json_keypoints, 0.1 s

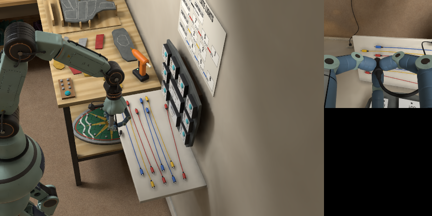R 400 -96 1080, -3 -22 -98, 52 83 -20, 8, tips 0 -12 131, 10 5 131, -11 6 132. Base. Camera 168 -1186 2425, 24 63 -74, 95 -31 5
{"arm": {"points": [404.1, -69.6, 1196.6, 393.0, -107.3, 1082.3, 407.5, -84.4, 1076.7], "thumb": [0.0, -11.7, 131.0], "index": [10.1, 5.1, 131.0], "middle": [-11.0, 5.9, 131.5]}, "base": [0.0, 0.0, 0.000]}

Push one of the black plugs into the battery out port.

{"arm": {"points": [376.5, -50.2, 1244.5, 386.5, -75.9, 1127.2, 394.3, -57.5, 1125.6], "thumb": [0.0, 2.3, 120.0], "index": [-8.8, -4.9, 114.1], "middle": [9.2, -6.0, 112.6]}, "base": [-0.1, 0.1, 0.000]}
